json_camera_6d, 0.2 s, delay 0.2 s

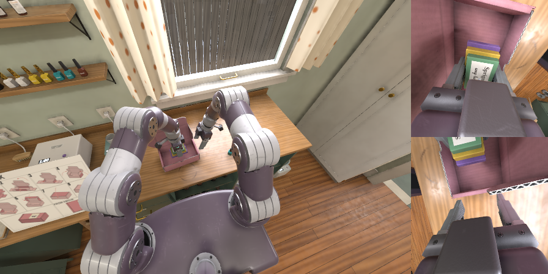R -39 31 861, -34 66 67, -38 -75 54, 70. L -156 78 838, 0 58 82, 38 75 -53, 55. Base. Camera 812, 0 -58 -81
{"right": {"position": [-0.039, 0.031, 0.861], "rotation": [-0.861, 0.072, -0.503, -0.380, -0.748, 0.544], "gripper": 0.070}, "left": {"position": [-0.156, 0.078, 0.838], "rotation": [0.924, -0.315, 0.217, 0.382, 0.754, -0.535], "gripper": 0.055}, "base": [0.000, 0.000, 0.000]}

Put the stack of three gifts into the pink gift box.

{"right": {"position": [-0.045, 0.040, 0.868], "rotation": [-0.861, 0.071, -0.503, -0.380, -0.748, 0.544], "gripper": 0.070}, "left": {"position": [-0.157, 0.106, 0.878], "rotation": [0.924, -0.315, 0.216, 0.383, 0.754, -0.533], "gripper": 0.047}, "base": [0.000, 0.000, 0.000]}
